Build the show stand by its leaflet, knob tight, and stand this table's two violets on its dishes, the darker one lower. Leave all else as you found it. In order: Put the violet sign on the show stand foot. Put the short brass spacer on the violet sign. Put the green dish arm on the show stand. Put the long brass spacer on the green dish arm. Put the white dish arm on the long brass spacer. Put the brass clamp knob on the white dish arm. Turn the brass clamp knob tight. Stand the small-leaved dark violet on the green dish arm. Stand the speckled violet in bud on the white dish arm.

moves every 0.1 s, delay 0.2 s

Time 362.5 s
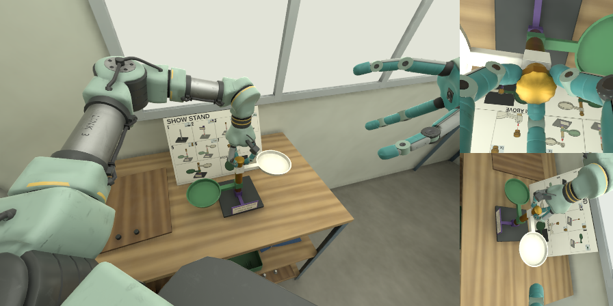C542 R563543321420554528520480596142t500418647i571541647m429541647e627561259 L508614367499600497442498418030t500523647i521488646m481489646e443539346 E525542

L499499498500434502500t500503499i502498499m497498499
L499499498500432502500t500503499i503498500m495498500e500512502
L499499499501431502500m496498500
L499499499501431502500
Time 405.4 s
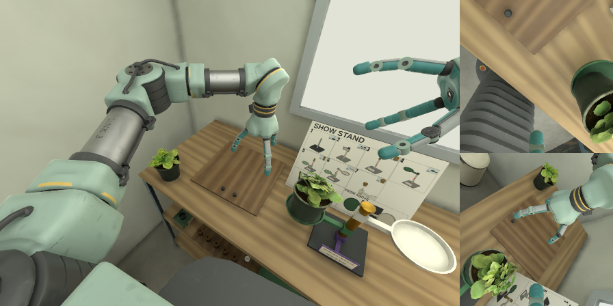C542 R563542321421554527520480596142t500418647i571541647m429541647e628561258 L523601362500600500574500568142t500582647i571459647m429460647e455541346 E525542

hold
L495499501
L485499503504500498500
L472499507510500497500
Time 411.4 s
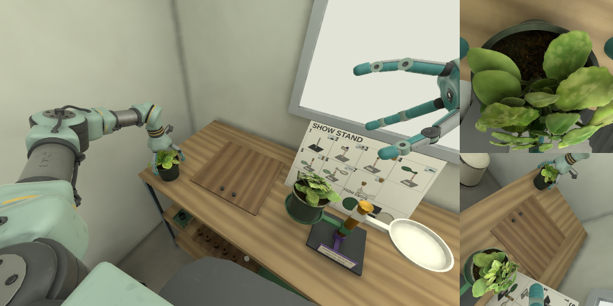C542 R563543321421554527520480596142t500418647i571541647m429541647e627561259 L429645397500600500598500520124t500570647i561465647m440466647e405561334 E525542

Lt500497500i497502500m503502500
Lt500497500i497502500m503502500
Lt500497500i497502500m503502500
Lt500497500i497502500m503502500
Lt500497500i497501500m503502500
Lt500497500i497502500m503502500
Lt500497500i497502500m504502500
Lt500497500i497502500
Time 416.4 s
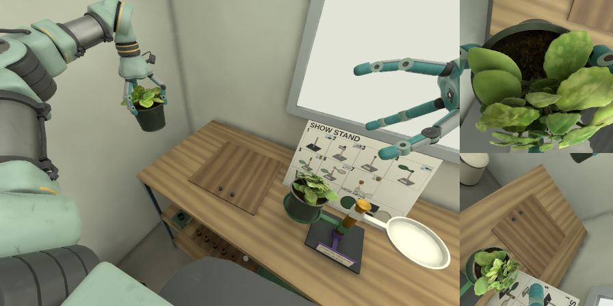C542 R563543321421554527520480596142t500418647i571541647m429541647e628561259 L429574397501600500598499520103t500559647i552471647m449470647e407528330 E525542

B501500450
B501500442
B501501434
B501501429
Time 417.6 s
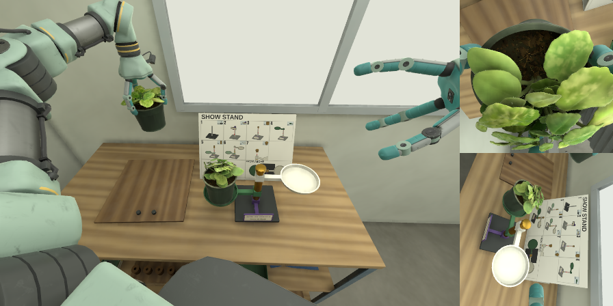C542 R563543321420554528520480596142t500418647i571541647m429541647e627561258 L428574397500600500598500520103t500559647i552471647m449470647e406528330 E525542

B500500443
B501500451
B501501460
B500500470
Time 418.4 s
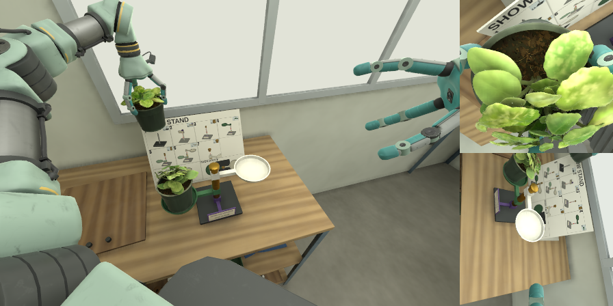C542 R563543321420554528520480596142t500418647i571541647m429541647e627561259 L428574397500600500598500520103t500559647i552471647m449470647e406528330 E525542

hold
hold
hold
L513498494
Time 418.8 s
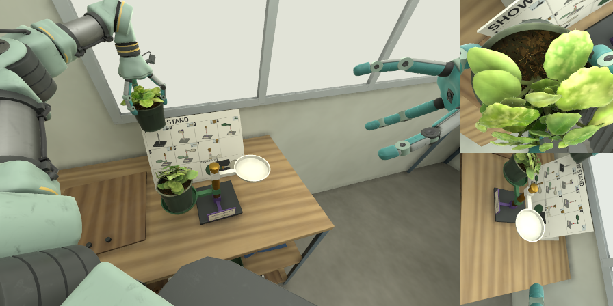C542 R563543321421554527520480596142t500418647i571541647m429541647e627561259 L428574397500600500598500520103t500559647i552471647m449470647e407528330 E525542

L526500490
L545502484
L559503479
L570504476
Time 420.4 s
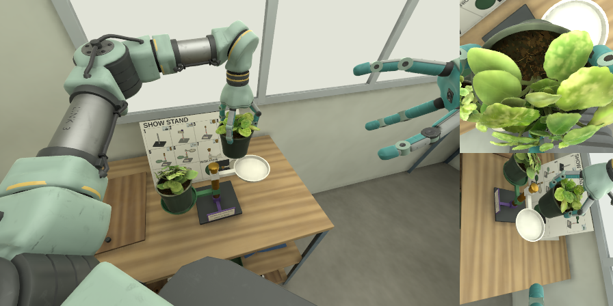C542 R563543321421554527520480596142t500418647i571541647m429541647e627561259 L513589371499600500598501521103t500559647i551471647m449470647e445532345 E525542

L518532492
L504525497
L499519498
L498512499
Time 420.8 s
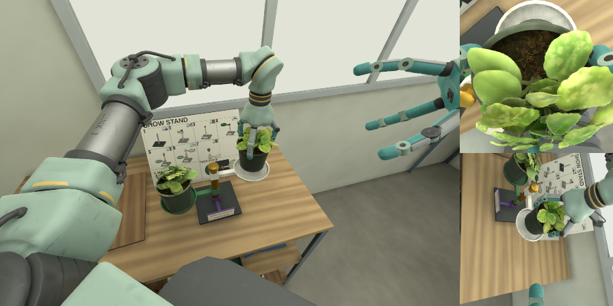C542 R563543321420554527520480596142t500418647i571541647m429541647e627561259 L520600368500600500598500521103t500559647i551471647m449470647e453539346 E525542

L499508498
L499504499
hold
L499500499
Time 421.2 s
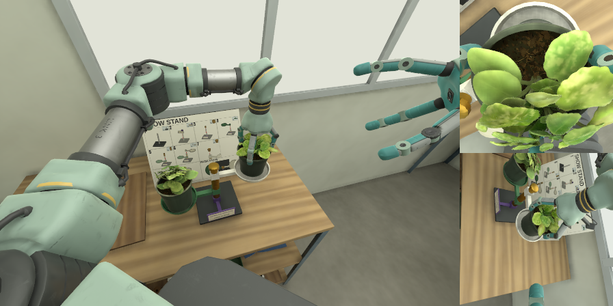C542 R563543321420554528520480596142t500418647i571541647m429541647e627561259 L520604368500600500598500520103t500559647i551471647m449470647e453542347 E525542

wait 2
Lt501487500i482510499m518509499
Lt500497500i496502500m504502500
Lt500501500i501500500m499500500
L499496498t500502500i502499500m498499500
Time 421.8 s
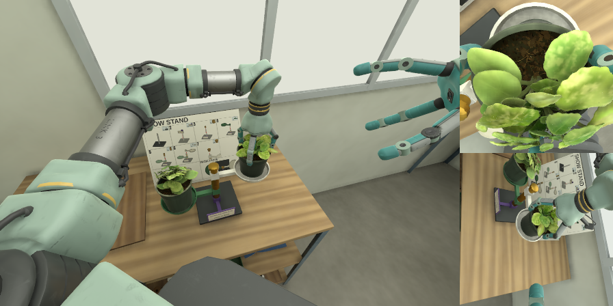C542 R563543321420554528520480596142t500418647i571541647m429541647e627561259 L520604369500600500598500520106t500560647i553470647m447470647e453542347 E525542

L499487498t500503500i502499500m497499500
L499476498t500506500i504498500m496498500
L500463498t500515500i512492500m489493500
L499454497501500500500t500518500i517490500m485491500
L494451490505500498500i512492500
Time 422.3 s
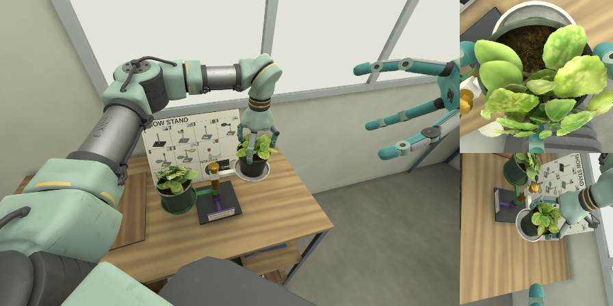C542 R563543321420554527520480596142t500418647i571541647m429541647e627561259 L520598368500600500598500521121t500569647i559467647m441466647e453538346 E525542

L488452480509500495500
L481456469514501492500t500502500m498499500e462485494
L476460462517500490500t500501500e454488492
L474463458518500489500t500499500e454489490
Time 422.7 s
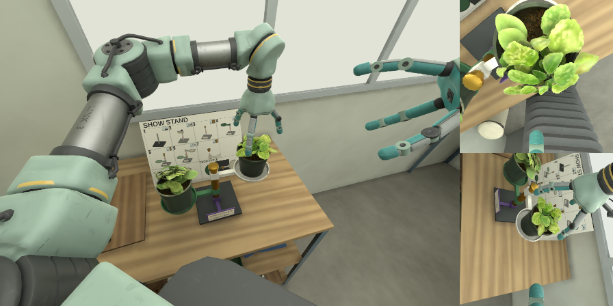C542 R563543321420554527520480596142t500418647i571541647m429541647e626561259 L517580362506599512598492519142t500583647i571459647m429459647e445529344 E525542

L474465458518500489500t500499500e459490489
L479471463516500490500e468490489
L484478471513500492500e477492491
L491486483e488495495
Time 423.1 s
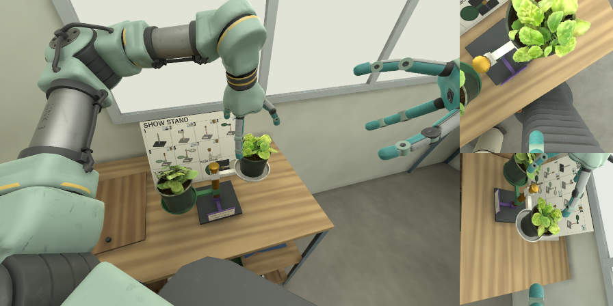C542 R563542321420554528520480596142t500418647i571541647m429541647e627561259 L509568349519593533595475516142t500582647i571459647m429459647e431525340 E525542

hold
L498497497
hold
hold
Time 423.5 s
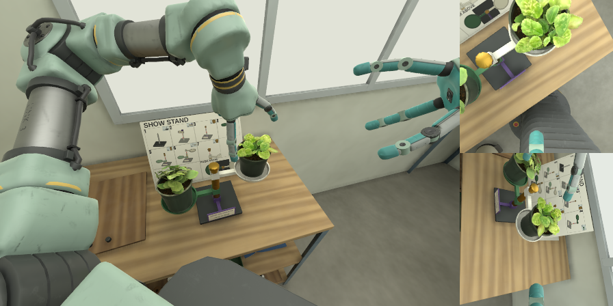C542 R563543321420554528520480596142t500418647i571541647m429541647e627561259 L508566347521591536595472515142t500582647i571459647m429459647e427524339 E525542

hold
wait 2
L499500499
hold
hold
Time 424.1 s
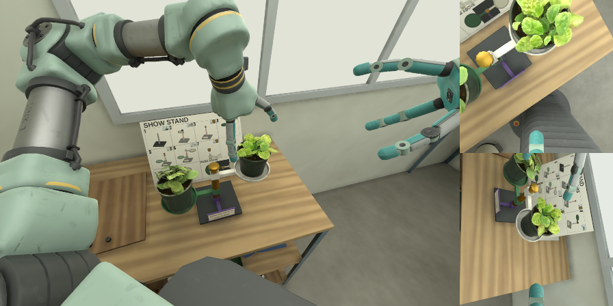C542 R563543321420554528520480596142t500418647i571541647m429541647e627561259 L507566347521591536595472515142t500582647i571459647m429459647e427524339 E525542

hold
hold
L493507492499499503500
L487516485498498507500
L478531476495497513500
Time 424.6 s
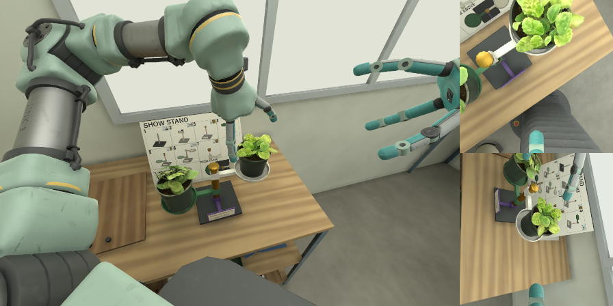C542 R563543321420554528520480596142t500418647i571541647m429541647e627561259 L506568345520591536595474516142t500582647i571459647m429459647e427524339 E525542

L472542470494496517500
L467551465492495520500
L466555463492494522500
L465556462492494522500
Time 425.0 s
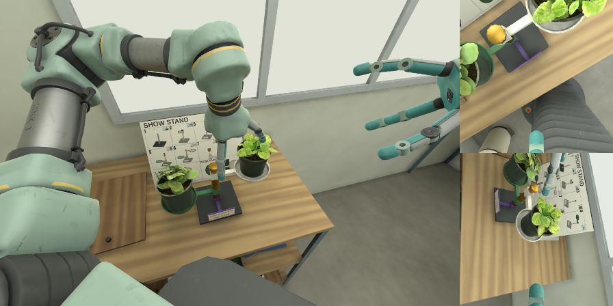C542 R563543321420554528520480596142t500418647i571541647m429541647e627561259 L498580337503595531597491521142t500582647i571459647m429459647e430526340 E525542

L465556462493494522500
L464556462493494522500
L465557462493495522500
L468558465494495520500
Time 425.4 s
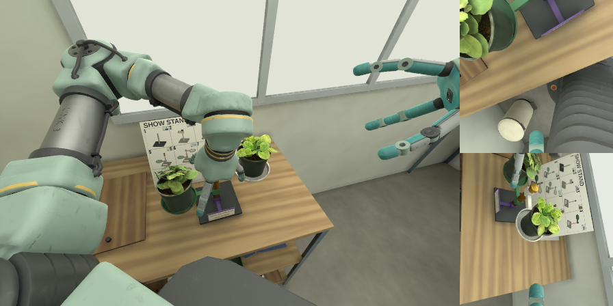C542 R563543321420554528520480596142t500418647i571541647m429541647e627561259 L485600324475595522594518527142t500582647i571459647m429459647e439534344 E525542

L472560470495496517500
L480561479496497512500
L487561487
L493560493499499503500
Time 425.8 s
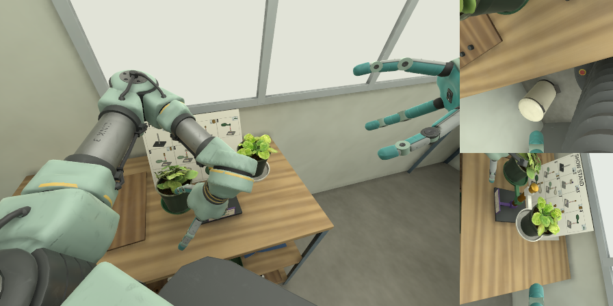C542 R563543321420554528520480596142t500418647i571541647m429541647e627561259 L475621314455588514587540530142t500582647i571459647m429459647e449550348 E525542

L496556496
L497548497500500501500
L497538497
L498523498
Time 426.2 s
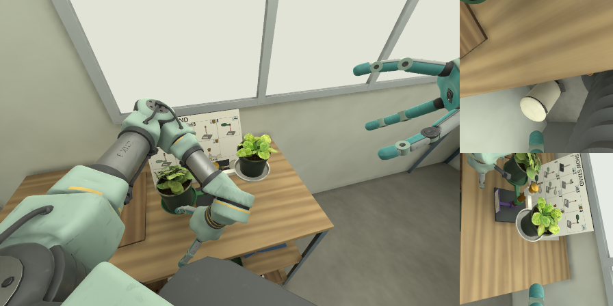C542 R563543321421554528520480596142t500418647i571541647m429541647e627561259 L473641312451587512585543531142t500582647i571459647m429459647e452565347 E525542

L499510498500500500500
hold
hold
hold
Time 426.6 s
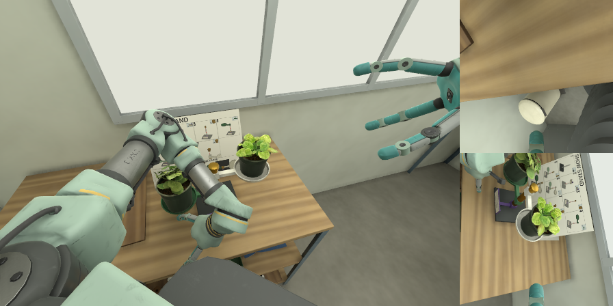C542 R563543321420554528520480596142t500418647i571541647m429541647e627561259 L472647312451586512585544530142t500582647i571459647m429459647e453570347 E525542

hold
hold
L499499500
hold
L500500500
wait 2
L499499499
hold
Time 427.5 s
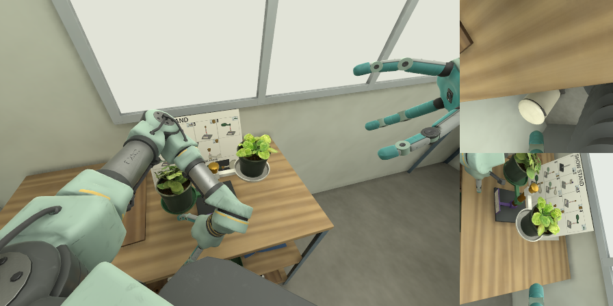C542 R563543321420554528520480596142t500418647i571541647m429541647e627561259 L472647312451586512585544530142t500582647i571459647m429459647e453570347 E525542

L499499500
L498502506
L496504512
L495506515
L495506516
L496504513
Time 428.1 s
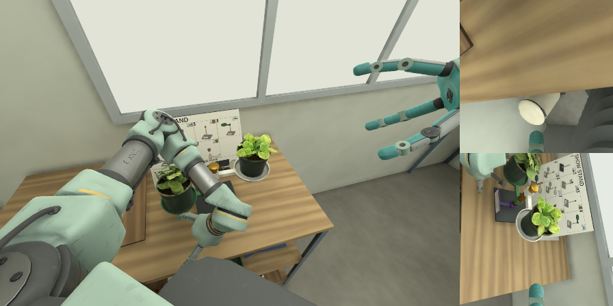C542 R563543321420554528520480596142t500418647i571541647m429541647e627561259 L472648315451586512585544530142t500582647i571459647m429459647e450569347 E525542

L496501510
L497500507
L497499506
L498499506i500500499
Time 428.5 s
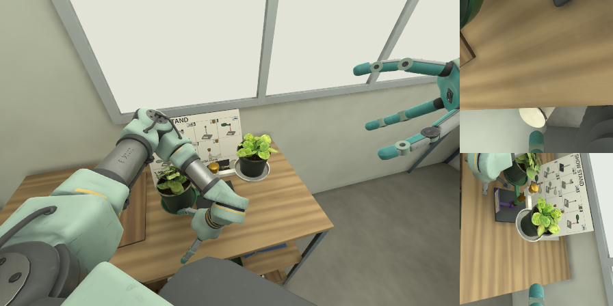C542 R563543321420554528520480596142t500418647i571541647m429541647e627561259 L471650319451586512585544530142t500582647i571459647m429459647e447568347 E525542

L498499506
L498499506i501500499
L497499506i503500499
hold
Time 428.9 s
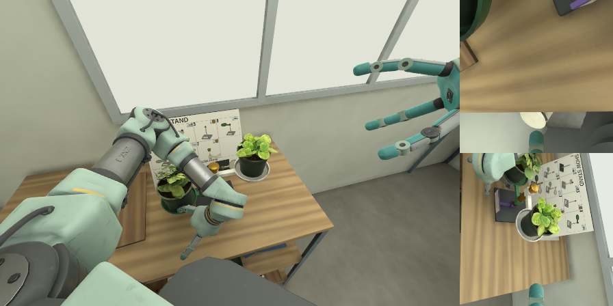C542 R563543321420554528520480596142t500418647i571541647m429541647e627561259 L470650322451586512585544531142t500582647i569459647m429459647e446567347 E525542

Li503500499
Li503500499
hold
hold
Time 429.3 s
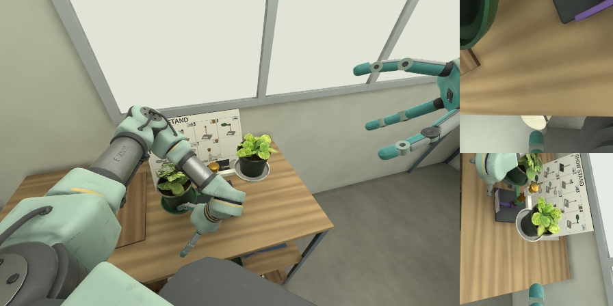C542 R563543321420554528520480596142t500418647i571541647m429541647e627561259 L470650323451586512585544531142t500582647i570460647m429459647e445567347 E525542

L502496491i503499499
L505493482i504499499
L507489474i502499500
L508483471i499500501
L507467478500500499500
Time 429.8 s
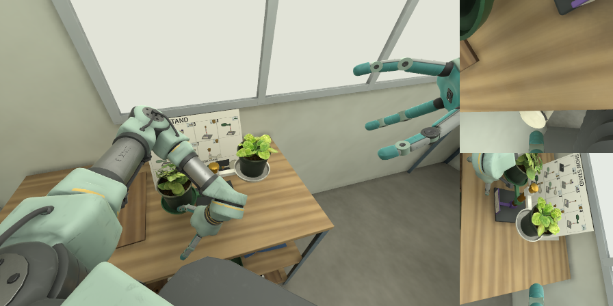C542 R563543321420554527520480596142t500418647i571541647m429541647e627561259 L471648318451586512585543530142t500582647i574458646m429459647e448567347 E525542

L506451487500500498500i498501500e503475502
L504439497501501497500
L504435502501501497500
L509435508502502493500
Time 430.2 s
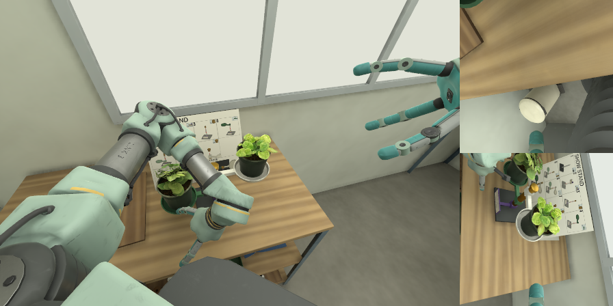C542 R563543321420554528520480596142t500418647i571541647m429541647e627561259 L474632313454588513586541530142t500582647i571460647m429459647e450560348 E525542

L515437514503503489500
L521439519504504485500
L525441521505504483500
L526443522506504482500
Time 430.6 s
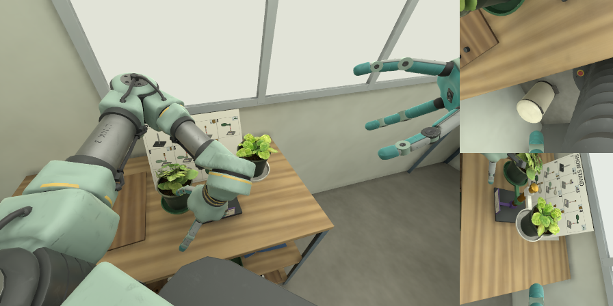C542 R563543321420554528520480596142t500418647i571541647m429541647e627561259 L479613318464592517591530529142t500582647i571459646m429459647e444543347 E525542

L527444523506504482500
L527444524506505482500
L526446523506505482500
L521454519506504485500
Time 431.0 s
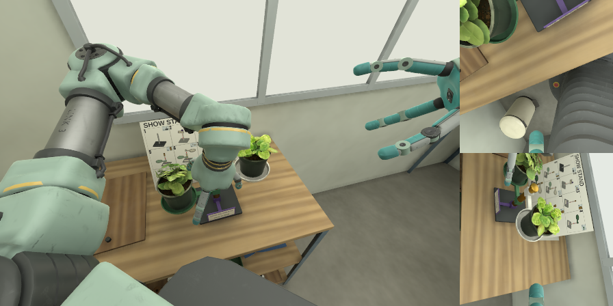C542 R563543321420554528520480596142t500418647i571541647m429541647e627561259 L490591327488596526597505524142t500582647i571459646m429459647e436530343 E525542

L516465514505503488500
L509479508
hold
hold
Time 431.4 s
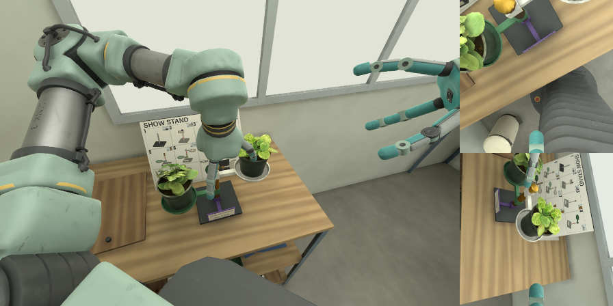C542 R563543321420554528520480596142t500418647i571541647m429541647e627561259 L496581332501595530597492521142t500582647i571459646m429459647e430525340 E525542

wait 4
L500499498
hold
hold
hold
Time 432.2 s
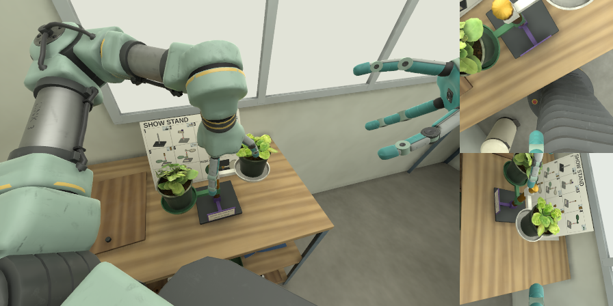C542 R563543321420554528520480596142t500418647i571541647m429541647e627561259 L496580332502595531597491521142t500582647i571459646m429459647e430524340 E525542

hold
L499499498
hold
hold
